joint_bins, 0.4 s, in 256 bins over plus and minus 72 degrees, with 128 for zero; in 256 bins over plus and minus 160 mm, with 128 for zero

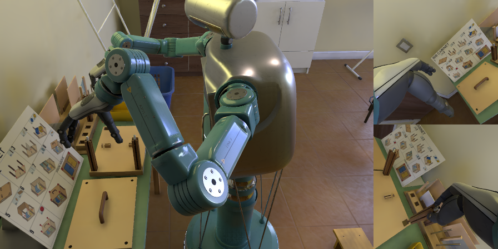R joints 66 52 -45 107 61 -72 16, 571 -237 954, 8 1 -100, 89 46 8, 7, tips 15 30 124, 16 61 125, 7 44 63. L joints 86 68 -31 119 80 -107 41, 449 347 1139, 0 0 -100, -100 0 0, 96, tips 15 12 123, 21 -106 124, 4 -106 125. Torso joints 249. Base. Camera 246 951 1597, -2 -82 -57, -100 3 -1

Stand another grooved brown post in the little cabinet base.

117 146 131 141 152 144 99 0 128 128 128 128 128 128 128 128 128 128 128 128 128 128 128 128 255 128 128 128 128 128 128 128 128 128 128 128 128 128
